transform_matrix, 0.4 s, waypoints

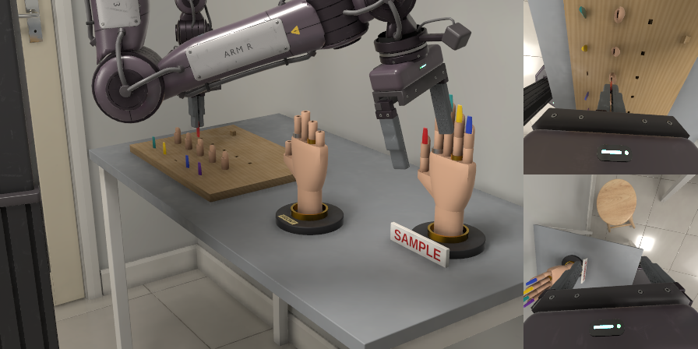R 449 -366 1025, 23 -8 -97, -85 -51 -16, 110. L 320 455 852, 0 0 -100, 97 24 0, 3. Base. Camera -65 -1261 1346, 28 90 -34, 95 -31 -2
right matrix: 0.480 -0.846 0.231 0.449 -0.857 -0.508 -0.081 -0.366 0.186 -0.159 -0.969 1.025; gripper: 0.110
left matrix: -0.245 0.970 -0.003 0.320 0.970 0.245 -0.001 0.455 0.000 -0.003 -1.000 0.852; gripper: 0.003
base: 0.000 0.000 0.000

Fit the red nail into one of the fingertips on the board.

right matrix: 0.480 -0.846 0.233 0.449 -0.858 -0.508 -0.077 -0.366 0.184 -0.163 -0.969 1.025
left matrix: -0.243 0.970 -0.002 0.320 0.970 0.243 -0.003 0.457 -0.003 -0.003 -1.000 0.834; gripper: 0.000
base: -0.001 0.000 0.000
